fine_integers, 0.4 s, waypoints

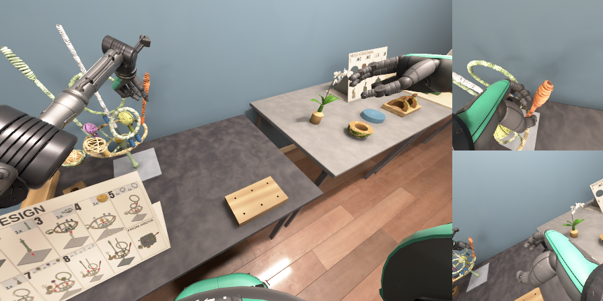R 408 -380 485, 29 79 -54, 94 -34 0, 53, tips 15 13 124, 24 81 125, 7 81 125, -10 40 66, -21 39 59. L 756 207 326, 20 -21 -96, -61 -79 5, 30, tips 15 -24 124, 24 -69 125, 6 -69 125, -10 -40 66, -21 -39 59. Base. Head -10 42. Camera 111 -15 642, 68 -13 -72, -18 -98 1
40793,-38039,48539,-19280,-13532,-10634,5320,1473,1278,12427,2378,8060,12516,679,8137,12503,-954,3995,6577,-2111,3878,5913,75578,20748,32643,28191,-9504,3985,2990,1501,-2430,12436,2395,-6950,12499,601,-6890,12505,-970,-4029,6612,-2150,-3857,5897,0,0,0,-1765,7364

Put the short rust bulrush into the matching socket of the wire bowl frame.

40779,-38020,48550,-19279,-13532,-10637,5333,1475,1284,12428,2376,8074,12517,676,8165,12509,-956,4001,6584,-2090,3871,5911,73617,22393,35756,28217,-9452,4072,3010,1508,-2484,12438,2379,-6967,12548,595,-6842,12501,-983,-4044,6538,-2128,-3858,5910,0,1,0,-1760,7363
